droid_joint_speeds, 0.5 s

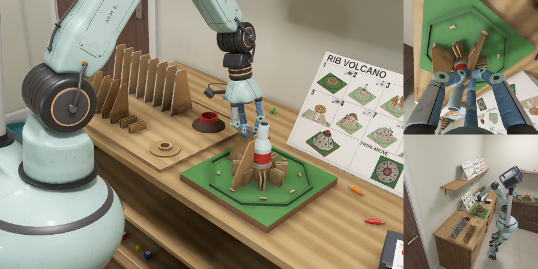R joints 7 24 113 -21 35 8, 439 -114 933, 3 -22 -97, 100 3 2, 0, tips 0 -9 145, 5 5 145, -4 4 145. Torso joints 287. Base. Camera -453 -856 1567, 61 63 -49, 73 -69 3

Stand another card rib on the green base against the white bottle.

[-0.02, -0.06, 0.00, 0.02, 0.06, -0.01, 0.94, 0.000, -0.077, 0.055, 0.086, 0.052, 0.089, -0.083, 0.052, 0.090, 0.000, 0.000, 0.000, 0.000]
